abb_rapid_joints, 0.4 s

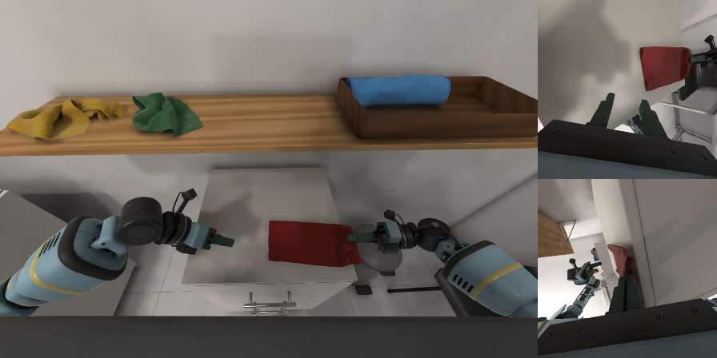R joints 35 54 -31 87 -49 65 -13, 419 -258 774, 8 95 -31, 0 -31 -95, 2. L joints 50 50 -44 129 66 -69 34, 386 126 838, 14 -58 -80, -43 -77 48, 44. Torso joints 418. Base. Head 0 49. Camera 186 0 1323, 66 0 -75, 0 -100 0
T_ROB_R: MoveAbsJ [34.6,53.7,-31.0,87.2,-49.2,65.3,-13.1], vmax, fine, tool0;
T_ROB_R: g_MoveTo 2.2;
T_ROB_L: MoveAbsJ [50.2,49.5,-43.7,129.0,65.6,-68.6,34.5], vmax, fine, tool0;
T_ROB_L: g_MoveTo 44.2;
Set_torso [418.3];
Set_base [0.0,0.0,0.0];
Set_head [0.1,48.8];

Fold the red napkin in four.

T_ROB_R: MoveAbsJ [40.3,61.5,-36.6,103.3,-62.8,55.0,6.3], vmax, fine, tool0;
T_ROB_R: g_MoveTo 3.1;
Set_base [-0.2,0.1,0.0];
Set_head [0.1,48.7];
